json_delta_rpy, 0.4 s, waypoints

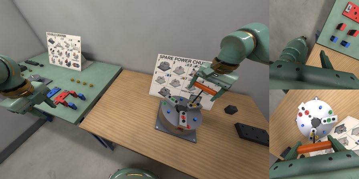R 429 -299 237, 0 1 -100, 75 66 1, 89. L 348 376 196, -1 0 -100, 99 -17 -1, 42. Base. Camera 153 1 538, 69 1 -72, 1 -100 0

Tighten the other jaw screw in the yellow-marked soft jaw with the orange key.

{"right": {"position": {"x": -6.5, "y": 3.7, "z": -5.8}, "rotation": {"roll": 0.0, "pitch": 0.0, "yaw": -0.1}, "grip": 0.71}, "left": {"position": {"x": -0.1, "y": 0.1, "z": 0.0}}}
